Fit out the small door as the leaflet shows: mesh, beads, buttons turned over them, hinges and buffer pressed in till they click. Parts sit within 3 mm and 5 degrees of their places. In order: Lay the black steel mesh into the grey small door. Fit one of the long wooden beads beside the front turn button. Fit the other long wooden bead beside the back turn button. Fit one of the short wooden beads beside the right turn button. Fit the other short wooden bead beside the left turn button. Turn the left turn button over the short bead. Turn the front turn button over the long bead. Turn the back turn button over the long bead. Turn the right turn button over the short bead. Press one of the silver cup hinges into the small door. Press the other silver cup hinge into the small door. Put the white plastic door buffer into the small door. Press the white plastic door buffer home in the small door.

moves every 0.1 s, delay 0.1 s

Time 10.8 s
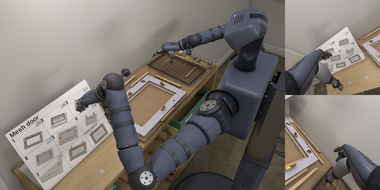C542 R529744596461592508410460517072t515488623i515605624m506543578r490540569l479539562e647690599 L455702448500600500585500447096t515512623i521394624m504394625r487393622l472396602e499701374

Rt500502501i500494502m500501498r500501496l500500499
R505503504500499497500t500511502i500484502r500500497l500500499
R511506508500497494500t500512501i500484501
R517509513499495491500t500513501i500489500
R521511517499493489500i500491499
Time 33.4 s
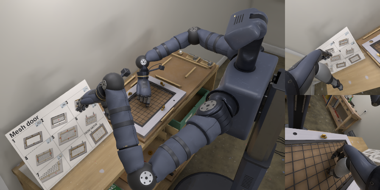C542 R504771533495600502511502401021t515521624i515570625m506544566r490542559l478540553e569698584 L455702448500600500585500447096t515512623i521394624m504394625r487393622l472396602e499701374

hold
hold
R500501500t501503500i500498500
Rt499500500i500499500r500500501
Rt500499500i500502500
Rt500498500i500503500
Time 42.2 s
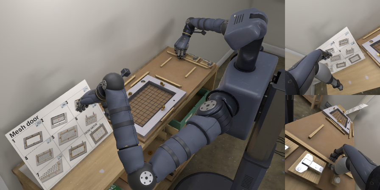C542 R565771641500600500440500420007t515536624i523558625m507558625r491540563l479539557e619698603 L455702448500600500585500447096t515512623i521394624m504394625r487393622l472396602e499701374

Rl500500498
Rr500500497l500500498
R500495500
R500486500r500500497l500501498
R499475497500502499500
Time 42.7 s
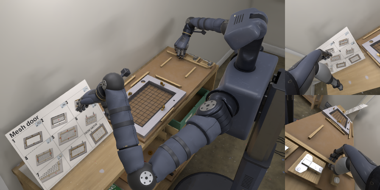C542 R565769641500600500440500420007t515536624i524558625m506558625r491540560l479540554e619698603 L455702448500600500585500447096t515512623i521394624m504394625r487393622l472396602e499701374

R498466491500504499500
R494469480500508500500r499501498l500501498
R489481466500513500500
R486492456500517500500e540490495
R485498453500518501500m500493497r500502499l500501499e535492495
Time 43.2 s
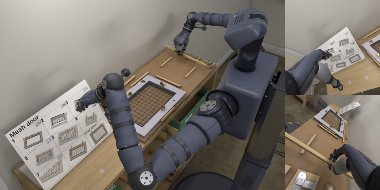C542 R561756628501600501426501433007t515536624i524558625m506558625r490541557l478541551e637690602 L455702448500600500585500447096t515512623i521394624m504394625r487393622l472396602e499701374

R485500452500519501500
R485500452499519501500
R485499453499519501500
R485501453500518500500
R485501453500518500500
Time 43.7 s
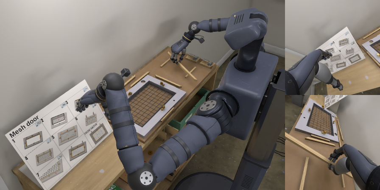C542 R552756603501600501408501462007t515536624i524557625m506558625r490543556l478542551e648688599 L455702448500600500585500447096t515512623i521394624m504394625r487393622l472396602e499701374

R485500453499519500500
R485499453499519500500
R484500453500519500500
R485501453500519500500e476498508
R485500453500519501500e468498508
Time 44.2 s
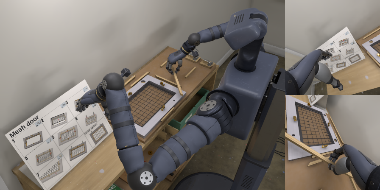C542 R545756580501600501400501492007t515536624i524557625m506558625r490543556l478542551e645688600 L455702448500600500585500447096t515512623i521394624m504394625r487393622l472396602e499701374

R484499454500519501500
R484500454500519501500
R484499454500519501500
R484499454499519500500
R484500454499519500500e426509490
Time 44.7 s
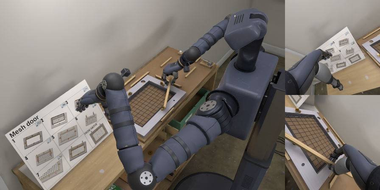C542 R536756552500600500404500529007t515536624i524557625m506558625r490543556l478542551e614691603 L455702448500600500585500447096t515512623i521394624m504394625r487393622l472396602e499701374

R484500453500519500500e422511482
R485501454501518500500e424514474
R487502457500517500500e433515469
R490504467500514500500e449513470
R494507479500509500500
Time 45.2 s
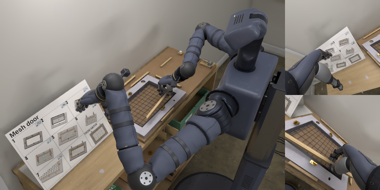C542 R528757529500600500418500558007t515536624i524557625m506558625r490543556l478542551e578698590 L455702447500600500585500447096t515512623i521394624m504394625r487393622l472396602e499701374

R497508490500504500500
hold
R501501500
hold
hold
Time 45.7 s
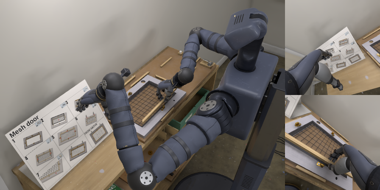C542 R527759527500600500420500561007t515536624i524557625m506558625r490543556l478542551e574700587 L455702448500600500585500447096t515512623i521394624m504394625r487393622l472396602e499701374

R500500500
hold
hold
R499504499499501502500
R497508498499501504500
R497509498499501504500
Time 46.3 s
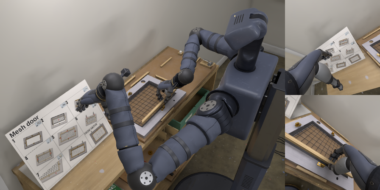C542 R526761526497600499421498561007t515536624i524557625m506558625r490543556l478542551e574702587 L455702448500600500585500447096t515512623i521394624m504394625r487393622l472396602e499701374

R497508499498500504500
R499509499499500503500
R501509500
R502507501
R504504502
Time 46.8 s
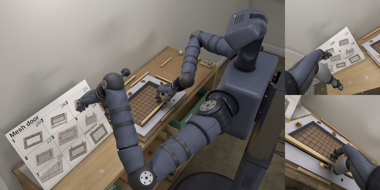C542 R526765526493600498421496561007t515536624i524557625m506558625r490543556l478542551e575705587 L455702448500600500585500447096t515512623i521394624m504394625r487393622l472396602e499701374

R505502503
R505501503
R503501502
R501501501501500499500
R501501500502500498500
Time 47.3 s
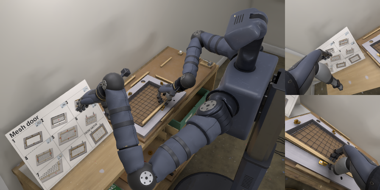C542 R528766527493600498421496561007t515536624i524557625m506558625r490543556l478542551e577706588 L455702448500600500585500447096t515512623i521394624m504394625r487393622l472396602e499701374

R500500499503500498500
hold
R501501500
hold
hold
R501501500500500499500t501507498i499496499m500496498
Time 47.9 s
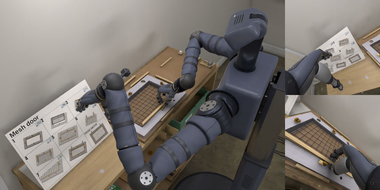C542 R528766527495600501421496561007t515536624i524558625m506558625r490543556l478542551e575706587 L455702448500600500585500447096t515512623i521394624m504394625r487393622l472396602e499701374

Rt500499500i500499500m500499500e498497499
Rt500498500i500501500m500501500
Rt500497500i500502500m500502500
Rt500496500i500504499m500504499
Rt500494501i500505500m500505500r500499502l500499501
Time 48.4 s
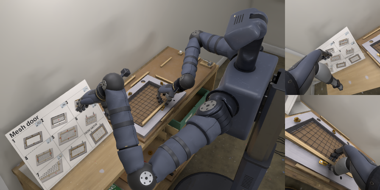C542 R528766527496600501421496561011t516535623i524561625m506561625r490543556l478542551e575705587 L455702448500600500585500447096t515512623i521394624m504394625r487393622l472396602e499701374

Rt499492501r500497503l501497503
Rt499491501r500498506l500499504
Rt499491501i500501500r500499504l500499503
R502501499t499492501r500500503l500499506
R503501498r500500502
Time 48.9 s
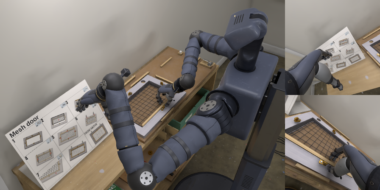C542 R528766527496600501421496561022t515528624i524565625m506565625r490540562l478540555e575705587 L455702448500600500585500447096t515512623i521394624m504394625r487393622l472396602e499701374

R504501497r500500502
Rt500495501r500500502
R501501500r500500502l501500501
Rt500496502r500500502
R500501500r500500502
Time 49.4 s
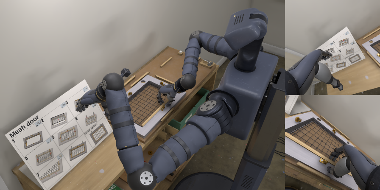C542 R529766527496600501421496561024t515526624i524565625m506565625r490540565l479539560e575705587 L455702448500600500585500447096t515512623i521394624m504394625r487393622l472396602e499701374

Rt500497501
hold
Rt500497500
R500498500
R500490500501500500500t500498501
R495481504t500501500
R485477510501500500500t500504499
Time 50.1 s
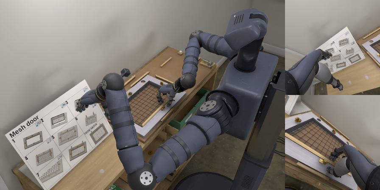C542 R529763527497600502421496561026t515524625i524565625m506565625r490540566l479539560e574703587 L455702448500600500585500447096t515512623i521394624m504394625r487393622l472396602e499701374

R474482518e504480507
R466491525500499500500e506483506
R461497529t500501500
R459499530
R459499530501499501500
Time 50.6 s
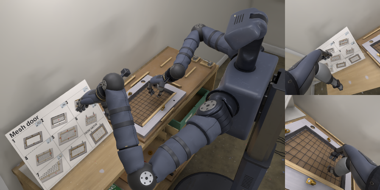C542 R514757537497600502421496561022t515528624i524565625m506565625r490540566l479539560e577697590 L455702448500600500585500447096t515512623i521394624m504394625r487393622l472396602e499701374

R459500529e497494499
R459500529
R459500529500499501500
R459500530
R460500530e489499492
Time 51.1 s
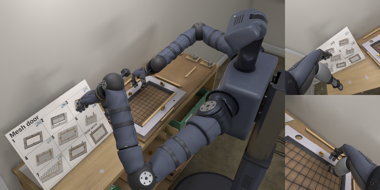C542 R492757553497600503420496560022t515528624i524565625m506565625r490540566l479539560e575695589 L455702448500600500585500447096t515512623i521394624m504394625r487393622l472396602e499701374

R462502527500499501500e487500490
R465505525e487503489
R474510519e489507490
R486513510e492506493
R495512503e496507496
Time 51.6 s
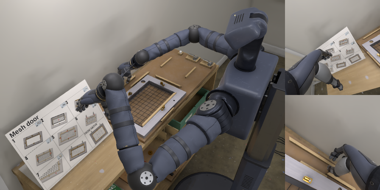C542 R473760568496600502419496559022t515528624i524565625m506565625r490540566l479539560e568697583 L455702448500600500585500447096t515512623i521394624m504394625r487393622l472396602e499701374

R499506501
R500502500
hold
hold
hold
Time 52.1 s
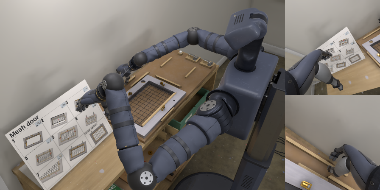C542 R472762568496600503419495559022t515528624i524565625m506565625r490540566l479539560e568698583 L455702448500600500585500447096t515512623i521394624m504394625r487393622l472396602e499701374

R499506501
R498512502501500500500
R498515501
R498513500
R499512500
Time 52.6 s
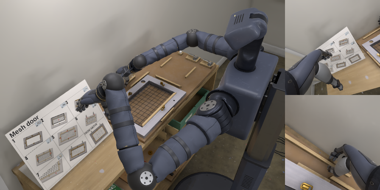C542 R471767568496600504419495559022t515528624i524565625m506565625r490540566l479539560e567700582 L455702448500600500585500447096t515512623i521394624m504394625r487393622l472396602e499701374

R500510500
R500506500
hold
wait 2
Rt500505500i500495500m500495500
hold
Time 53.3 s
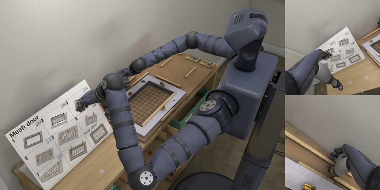C542 R471771568496600504419494559022t515528624i524565625m506565625r490540566l479539560e567703581 L455702448500600500585500447096t515512623i521394624m504394625r487393622l472396602e499701374

Rt500505500i500495500m500495500
Rt500504500i500495500m500495500
Rt500504500i500495500m500495500
Rt499500500i500494500m500494500
Rt500505499i499498499m500498499
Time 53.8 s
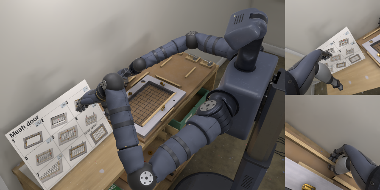C542 R471770568496600504419494559009t515534625i524558626m507558626r490540566l479539560e567703581 L455702448500600500585500447096t515512623i521394624m504394625r487393622l472396602e499701374

Rt501512496i498496498m499496497r500500498l500500498
Rt502520493i498495497m499495496r500500497l501500497
Ri499493497m499493496
Ri499491497m500491496r500500497l501501497
Rr500500497
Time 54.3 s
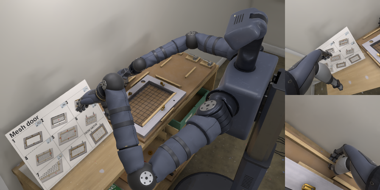C542 R471771568496600504419495559007t515536624i524558625m506558625r490540563l479539557e567703581 L455702448500600500585500447096t515512623i521394624m504394625r487393622l472396602e499701374

Rl500500497
Rr500500497l500500498
hold
R501495500r500501497l500501498
R501487500
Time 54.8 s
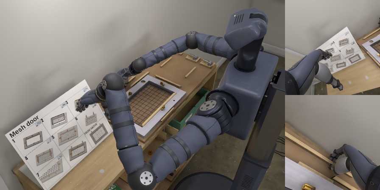C542 R471770568496600504419495559007t515536624i524557625m507558625r491540559l479540553e567703581 L455702448500600500585500447096t515512623i521394624m504394625r487393622l472396602e499701374

R503477498e502485505
R508467494r499501499l500501499e505481508
R517469486499500499500e508482510
R529480477498501498500e511488511
R535492473498501497500r500501499l500501499e510494509
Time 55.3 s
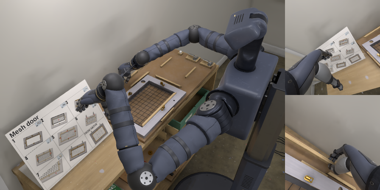C542 R478757563497600502419496559007t515536624i524557625m507558625r490541557l478541552e570695585 L455702448500600500585500447096t515512623i521394624m504394625r487393622l472396602e499701374

R535499473498501497500e509499507
R528504478e507501505
R518508486499501499500
R509509493
hold
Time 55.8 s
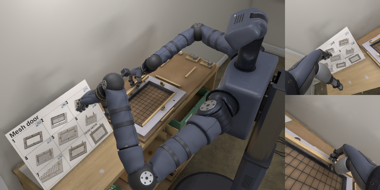C542 R491758553499600501420499560007t515536624i524557625m507558625r490542556l478542551e574695588 L455702448500600500585500447096t515512623i521394624m504394625r487393622l472396602e499701374

hold
R500500500500500499500
hold
hold
R502503500501500501500
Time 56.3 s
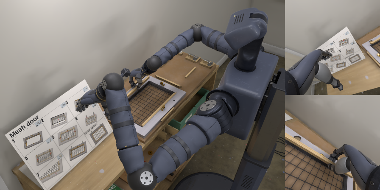C542 R491759553500600501420500561007t515536624i524557625m507558625r490542556l478542551e573696587 L455702448500600500585500447096t515512623i521394624m504394625r487393622l472396602e499701374

R504506501503501502500
R505507502504501502500
R504507501504501501500
R503508500
R500509499
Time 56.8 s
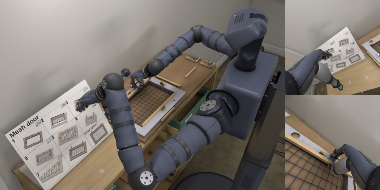C542 R493763553498600506421494562007t515536624i524557625m507558625r490542556l478542551e573698587 L455702448500600500585500447096t515512623i521394624m504394625r487393622l472396602e499701374

R498507499
R496504498
R495502497
R495501497500500501500
R497501498499500501500
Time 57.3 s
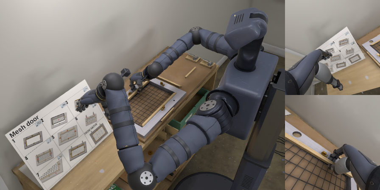C542 R491765552498600506421495561007t515536624i524557625m507558625r490542556l478542551e572699586 L455702448500600500585500447096t515512623i521394624m504394625r487393622l472396602e499701374

R499502500498500501500
R501502500498500502500
R501502500498500502500t503517494r500501499
hold
R500500500499500501500
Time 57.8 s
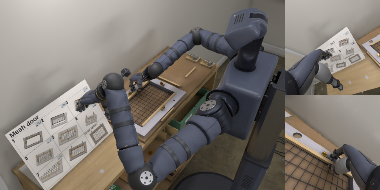C542 R491766552495600503422494562007t515536624i524557625m507558625r490542556l478542551e573701586 L455702448500600500585500447096t515512623i521394624m504394625r487393622l472396602e499701374

hold
hold
Rt502513496i498493498m499493497
Rt501504499i499498499m500498499
Rt500499500i500501500m500501500
Rt500498500i501502500m500502500
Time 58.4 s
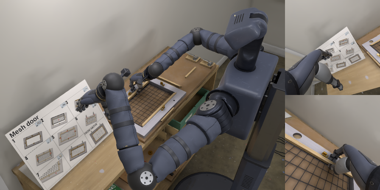C542 R491766552495600503422494562008t515535624i524557626m507558625r490543555l478542551e573701587 L455702448500600500585500447096t515512623i521394624m504394625r487393622l472396602e499701374

Rt500497500i500503500m500503500
R500500500t500496500i500504500m500504500
Rt500495500i500506500m500506500r500498504l501498502
Rt500497500i500505500r500499503l500499503
Rr500498507l501498506
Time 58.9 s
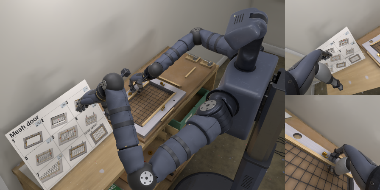C542 R490766552494600503422494562018t515530624i524562626m507563625r490542556l478542551e573701587 L455702448500600500585500447096t515512623i521394624m504394625r487393622l472396602e499701374

Rr500499504l500499504
R500500500
R499500501r500500502l500500502
R498500502m499500500r500500502
R497500502r500500502
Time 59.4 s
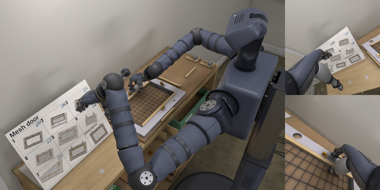C542 R490766552495600503422494562022t515528624i524566626m507566625r490540562l478540557e573701587 L455702448500600500585500447096t515512623i521394624m504394625r487393622l472396602e499701374

R497500502r500500502l500500502
R499500501r500500502
hold
R501500500
hold
hold
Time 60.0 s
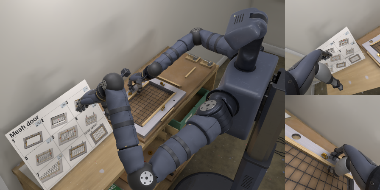C542 R490766553495600503422494562023t515528625i524566626m506566625r490540566l478540560e573701587 L455702448500600500585500447096t515512623i521394624m504394625r487393622l472396602e499701374

R500491500e498492500
R501483501501500499500
R504478511
R508479522500500499500
R512486535499500499500
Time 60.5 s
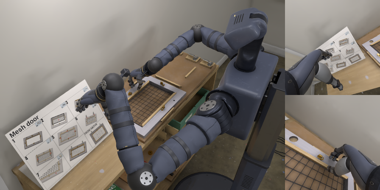C542 R491759556495600504421494562022t515528625i524566626m506566625r490540566l478540560e574697588 L455702447500600500585500447096t515512623i521394624m504394625r487393622l472396602e499701374

R515495544499500498500e532491520
R517500548498499498500e533494518
R516500548e533494516
R516499547499500499500
R516500547499500499500
